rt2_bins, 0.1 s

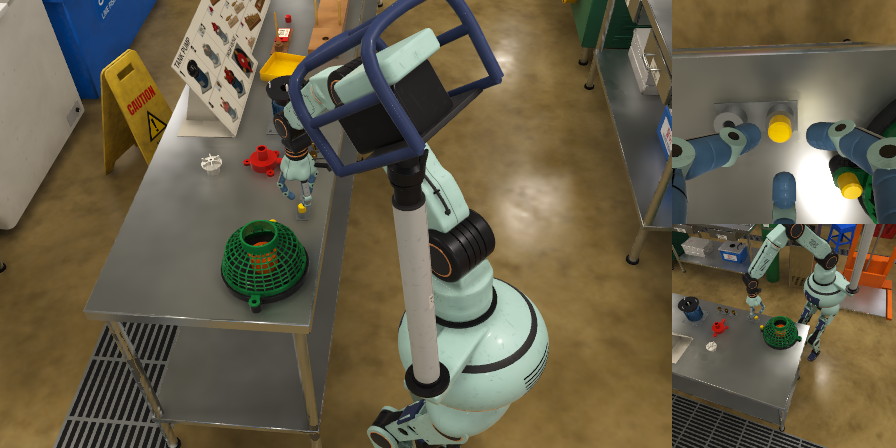R 496 -105 902, 0 0 -100, 2 100 0, 38, tips 0 -27 146, 23 13 147, -23 14 146. Base. Camera -429 855 2169, 45 -53 -72, -80 -60 -5

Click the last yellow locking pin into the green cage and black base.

0 128 128 128 128 128 128 187 128 128 128 128 128 128 128 128 128 128 128 128
